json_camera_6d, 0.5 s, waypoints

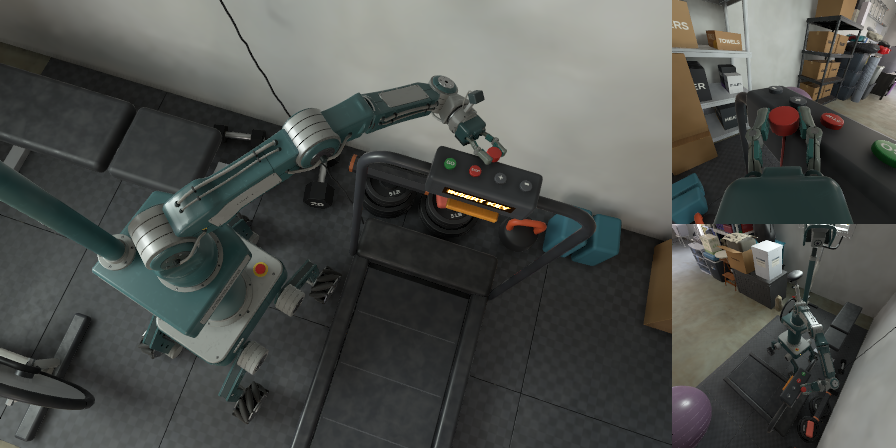R 348 -152 1089, 53 76 -38, -85 44 -29, 30. Base. Camera 2000, -1 -31 -95
{"arm": {"position": [0.348, -0.152, 1.089], "rotation": [0.056, -0.477, -0.877, -0.848, 0.441, -0.294], "gripper": 0.030}, "base": [0.000, 0.000, 0.000]}

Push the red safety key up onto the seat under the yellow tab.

{"arm": {"position": [0.335, -0.176, 0.933], "rotation": [0.292, -0.498, -0.817, -0.438, 0.689, -0.577], "gripper": 0.020}, "base": [0.000, 0.000, 0.000]}
